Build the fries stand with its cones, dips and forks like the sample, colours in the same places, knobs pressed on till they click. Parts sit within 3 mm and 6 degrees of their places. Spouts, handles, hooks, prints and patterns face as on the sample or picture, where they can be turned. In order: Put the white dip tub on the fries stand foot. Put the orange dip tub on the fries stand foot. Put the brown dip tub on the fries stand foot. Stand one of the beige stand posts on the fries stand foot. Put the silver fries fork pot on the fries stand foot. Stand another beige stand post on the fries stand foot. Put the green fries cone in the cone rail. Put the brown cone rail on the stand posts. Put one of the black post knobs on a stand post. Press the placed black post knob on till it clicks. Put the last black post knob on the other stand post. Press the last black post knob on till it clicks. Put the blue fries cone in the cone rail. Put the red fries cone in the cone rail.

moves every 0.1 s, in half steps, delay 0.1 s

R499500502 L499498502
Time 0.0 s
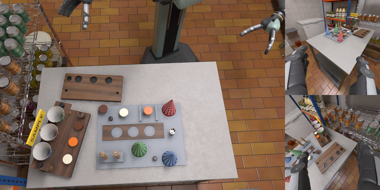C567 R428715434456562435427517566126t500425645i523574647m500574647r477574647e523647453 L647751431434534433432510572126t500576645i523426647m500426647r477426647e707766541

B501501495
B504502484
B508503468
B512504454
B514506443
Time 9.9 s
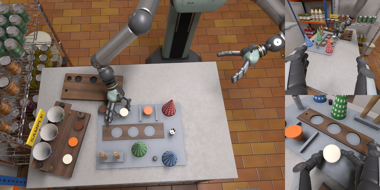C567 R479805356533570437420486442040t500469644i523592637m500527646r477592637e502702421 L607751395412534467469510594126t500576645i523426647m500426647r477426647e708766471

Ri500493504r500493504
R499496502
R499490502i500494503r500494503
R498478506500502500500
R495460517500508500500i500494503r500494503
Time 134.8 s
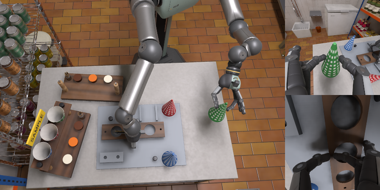C567 R493806322500600503496497600006t500485629i523584643m500509631r477589640e513708390 L595749344480553418403500524032t500525645i523413641m500476646r477413640e633760458

R489430513
R482422519502502501500
R475418525
R467424530502502501500
R459426533
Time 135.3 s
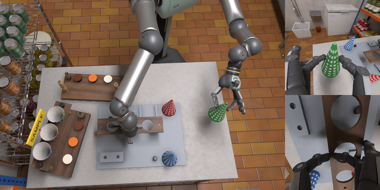C567 R488787326500600504497496600006t500485629i523583643m500509631r477589640e512694394 L595749344480553418403500524032t500525645i523413641m500476646r477413640e633760458

R455436538503502499500
R449440542
R444446545502502501500e479456520
R442450548502502501500e477454521
R439456551504504501500e476466517
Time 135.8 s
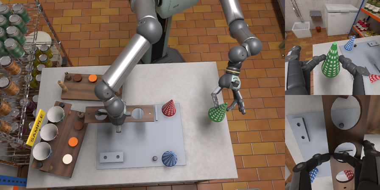C567 R475771336500600505499495600006t500485629i523583643m500509631r477589640e509681400 L595750344480553418403500524032t500525645i523413641m500476646r477413640e633760458

R437462551e479478511
R435468550502502501500e473474513 L501500503
R435470552502502501500e470472516
R434474554502502501500e472480512
R433480556502502501500e472490506
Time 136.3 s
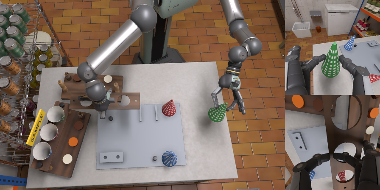C567 R457763349500600507501493600006t500485629i523583643m500509631r477589640e503674405 L595750344480553418403500524032t500525645i523413641m500476646r477413640e633760458

R434484554502504501500
R434488554
R431494555502502501500
R429498556503502499500
R429504556502502501500
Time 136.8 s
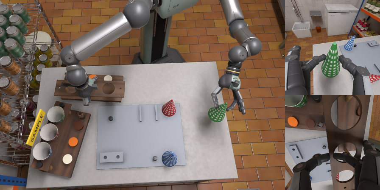C567 R438760364501600508503491600006t500485629i523583643m500509631r477589640e495673406 L595750344480553418403500524032t500525645i523413641m500476646r477413640e633760458

R433510556502502501500
R439520551502502501500
R441530546502502501500
R451538539
R465540529
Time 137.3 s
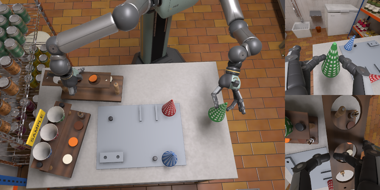C567 R421766377501599510505490599006t500485629i523583643m500509631r477589640e486677404 L595750344480553418403500524032t500525645i523413641m500476646r477413640e633760458

R482532519
R494518509
R500506504
hold
R500498504
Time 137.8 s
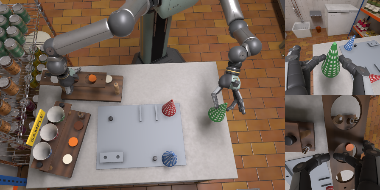C567 R417773380501599510505490599006t500485629i523583643m500509631r477589640e484681402 L595750344480553418403500524032t500525645i523413641m500476646r477413640e633760458

hold
Lt500495498m500506499r500501501
hold
hold
hold
hold
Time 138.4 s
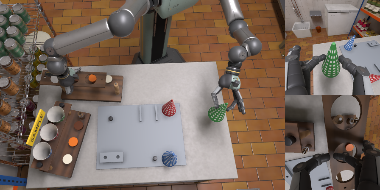C567 R417773380501599510505490599006t500485629i523583643m500509631r477589640e484681402 L595750344480553418403500524032t500525644i523413641m500475647r477413641e633760458

R502498501
hold
hold
hold
R509498504
R519500501
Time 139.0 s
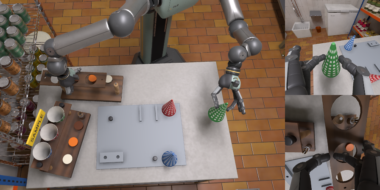C567 R417773380501599510505490599006t500485629i523583643m500509631r477589640e485681402 L595750344480553418403500524032t500524644i523413641m500475647r477413641e633760458

R532500500
R544502498
R552504499
R550504498
R541506499499500502500
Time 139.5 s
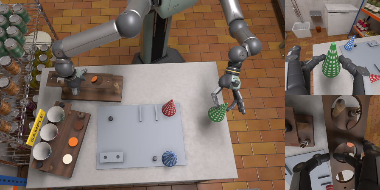C567 R428774379500599510505490599006t500485629i523583643m500509631r477589640e496680400 L595750344480553418403500524032t500524644i523413641m500475647r477413641e633760458

R530508499
R519508501
R507506503 Lt500496499m500508498r500500499
hold
hold
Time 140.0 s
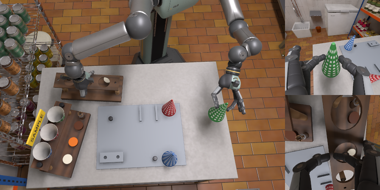C567 R433777378499600510505490599006t500485629i523583643m500509631r477589640e500681400 L595750344480553418403500524032t500524644i523413641m500475647r477414641e633760458

hold
hold
R501498503498498499500
hold
R501500503
R501502503
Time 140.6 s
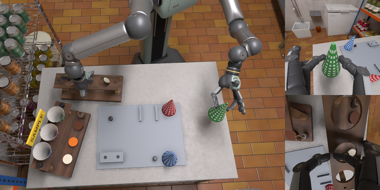C567 R433777378500600509504491599006t500485629i523583643m500509631r477589640e500682400 L595750344480553418403500524032t500524644i523413641m500475647r477414640e633760458

R501504503
R500504504
R500504504498500499500
R500506504
hold
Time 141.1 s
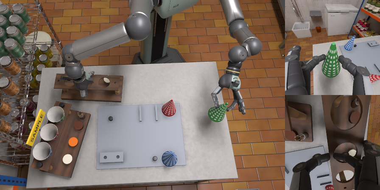C567 R433778378500600509504491600006t500485629i523584643m500509631r477589640e500682399 L595750344480553418403500524032t500524644i523413641m500475647r477414640e633760458

R501500503
hold
R501498503
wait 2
R501496503
R501492503
R501488503
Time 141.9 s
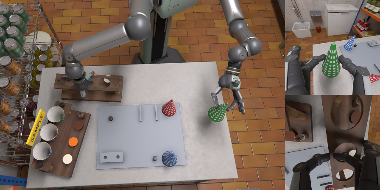C567 R433779378500600508504492600006t500485629i523584643m500509631r477589640e500682399 L595750344480553418403500524032t500524644i523413641m500475647r477414640e633760458

R501486503
R500486504
R500490504
hold
hold
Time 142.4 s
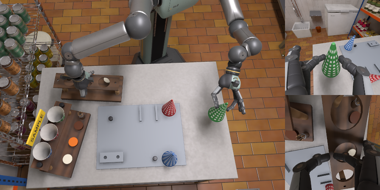C567 R433777378500600508504492600006t500485629i523583643m500509631r477589640e500681400 L595750344480553418403500524032t500524644i523413641m500475647r477414640e633760458

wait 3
R499498502503500499500
R499500502503502497500
R499502502
R501502503
R501500503 Lt500497500m500509498
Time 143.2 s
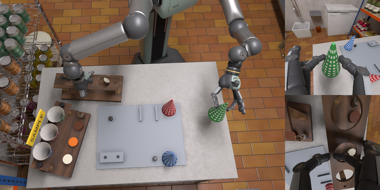C567 R433777378502599510505490599006t500485629i523583643m500509631r477589640e498682400 L595750344480553418403500524032t500524644i523413641m500475647r477414640e633760458

R501500503
R501500503
R503500503
hold
R502500505
